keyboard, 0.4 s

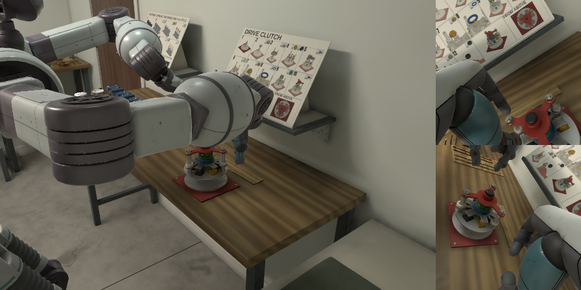R 60 493 959, 1 100 0, 2 0 100, 15, tips 24 33 133, 26 84 135, 9 55 92. L -86 458 1167, 7 100 4, -79 8 -60, 21, tips 21 -29 154, 22 -86 155, 9 -55 93. Base. Camera 702, 0 42 91, 100 0 0

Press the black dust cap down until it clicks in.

L> a23 r15 w1 z3
